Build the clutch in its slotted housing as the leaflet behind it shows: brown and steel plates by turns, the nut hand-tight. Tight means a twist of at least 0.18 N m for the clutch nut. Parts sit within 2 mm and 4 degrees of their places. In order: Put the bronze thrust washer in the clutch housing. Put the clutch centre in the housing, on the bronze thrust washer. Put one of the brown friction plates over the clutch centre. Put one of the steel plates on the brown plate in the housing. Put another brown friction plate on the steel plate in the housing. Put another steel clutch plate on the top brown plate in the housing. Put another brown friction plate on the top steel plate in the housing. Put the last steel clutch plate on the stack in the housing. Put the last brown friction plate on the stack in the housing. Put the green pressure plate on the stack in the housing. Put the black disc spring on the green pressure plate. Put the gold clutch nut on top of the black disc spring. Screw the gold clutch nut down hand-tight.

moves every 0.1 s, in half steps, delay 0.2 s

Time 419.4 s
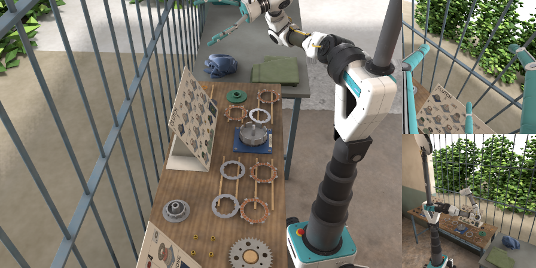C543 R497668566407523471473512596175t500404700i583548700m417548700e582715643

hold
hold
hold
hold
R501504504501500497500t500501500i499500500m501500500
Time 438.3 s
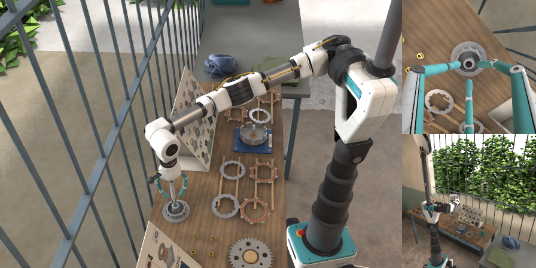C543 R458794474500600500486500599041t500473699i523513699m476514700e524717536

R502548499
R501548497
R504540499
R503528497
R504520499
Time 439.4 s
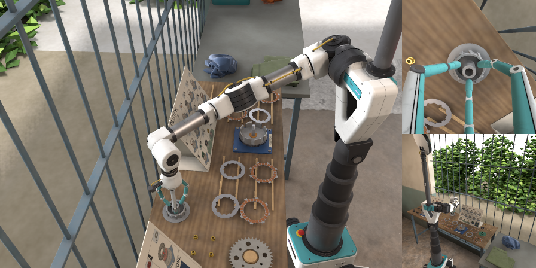C543 R458805474500600500486500599041t500473699i523513699m476514700e525720532

hold
Rt500505500i495497500m505497500
Rt500511500i490494500m510494500
Rt500512500i490494500m511494500
Rt500512500i490494500m511494500
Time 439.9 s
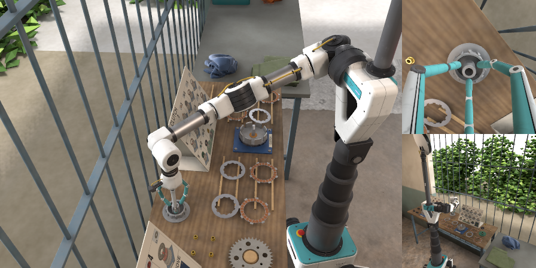C543 R458806474500600500486500599031t500478699i519511699m480511700e525721532

Rt500505498i494496497m506496497
Rt500514494i480488491m519488491
Rt500524489i468481483m531481484
Rt500527489i466480483m534481483
Ri466480483
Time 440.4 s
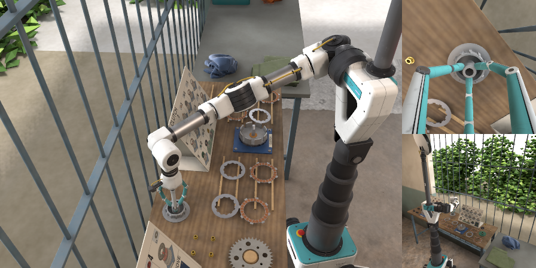C543 R458806474500600500486500599022t500483699i516509699m484509699e525721532

Rt500525490
Ri466479483
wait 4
R502494499i467479483m534483484
hold
hold
hold
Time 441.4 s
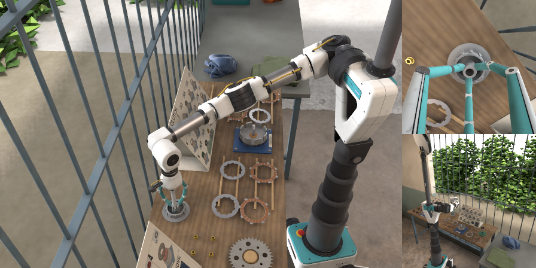C543 R457805474500600500486500599022t500484698i515510699m485509699e525720532

R506486500
R510478503
R519474512500502500500
R533474526t500523491m535483484
R558472547e497540601
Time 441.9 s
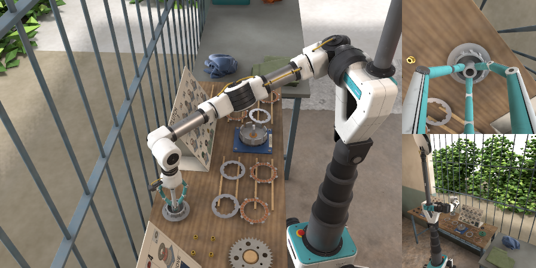C543 R458803475500600500487500599022t500484698i515510699m485509699e525721535

R578468565499504498500
R596466581499506498500
R606464589
R611464591502506499500
R611464591501506497500
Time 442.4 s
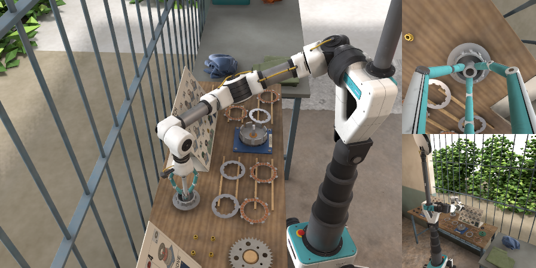C543 R472798487499600499489500599022t500484698i516509699m485509699e526729560

R611464591501506497500
R609464592501506497500e539518618
R609466592501506497500e543510616
R607466593e542488619
R604464596501506497500e543472621
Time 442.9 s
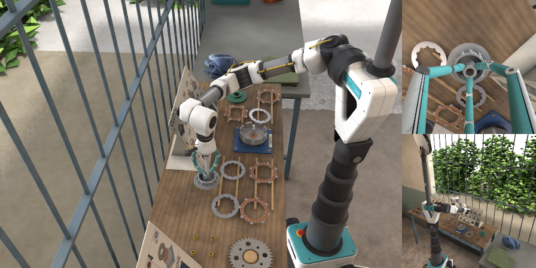C543 R494792506499600500493500600022t500484698i516509699m485509699e532733586

R601464599501506497500
R598464602501506497500i465479482m534484483
R597466605501506497500
R592466609
R588466610499506498500
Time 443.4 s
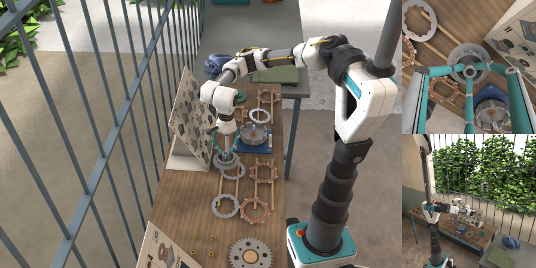C543 R514785527499600500497500600022t500484698i516509699m486510699e543728609

R584466612499506498500
R583466614500506500500
R583470614502506499500
R582474612
R578484606501504497500
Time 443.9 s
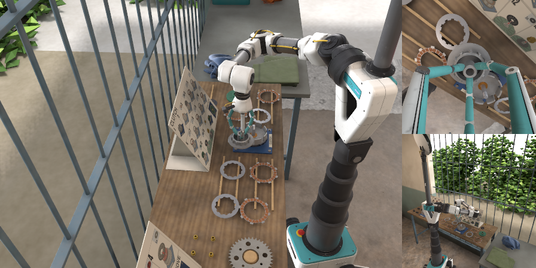C543 R530779550499600499501501600022t500484698i516509699m486510699e562718632

R569494594501504497500
R554500570t501523492i464480482m533484484
R536504546
R519502523
hold
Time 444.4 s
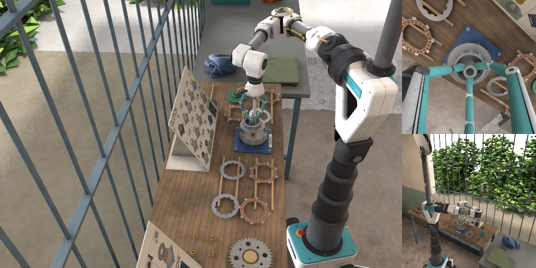C543 R543778568500600500504500600022t500484698i516509699m486510699e583702646

hold
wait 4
R500498496t501522492i463481481
hold
hold
R501498497
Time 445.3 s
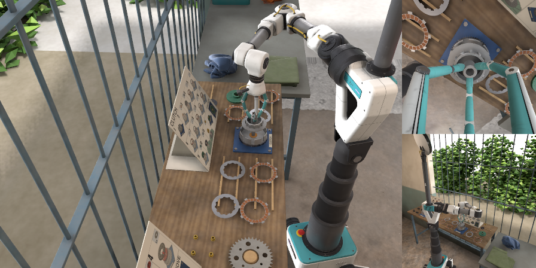C543 R544779569500600500504500600022t500484698i516510699m486510699e585701647

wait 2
R505504496503504503500
R505512496506508504500
R507518495506508504500
R505520496
R503526497
